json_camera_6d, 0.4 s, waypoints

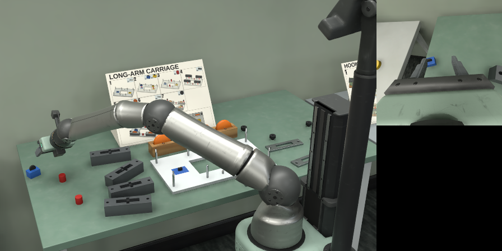R -501 91 1765, -53 34 78, 78 -18 60, 62. Base. Camera 959, -3 -89 -45
{"arm": {"position": [-0.501, 0.091, 1.765], "rotation": [-0.341, -0.925, 0.166, 0.777, -0.178, 0.604], "gripper": 0.062}, "base": [0.000, 0.000, 0.000]}

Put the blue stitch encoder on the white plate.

{"arm": {"position": [-0.561, 0.119, 1.772], "rotation": [-0.414, -0.910, -0.005, 0.711, -0.327, 0.623], "gripper": 0.062}, "base": [0.000, 0.000, 0.000]}
